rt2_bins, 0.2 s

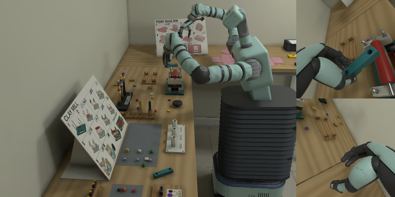R 453 -365 227, 0 0 -100, 91 43 0, 42, tips 13 12 105, 20 67 105, 5 66 106. L 557 81 167, 0 1 -100, -44 90 1, 12, tips 13 -27 104, 20 -52 105, 6 -52 104. Base. Camera 473 1831 783, 10 -90 -43, -99 -10 -2

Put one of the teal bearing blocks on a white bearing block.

0 128 128 128 128 128 128 120 128 128 128 128 128 128 128 128 128 123 100 126 128 128 98 255 128 128 128 128 128 128 128 128 128 128 128 128
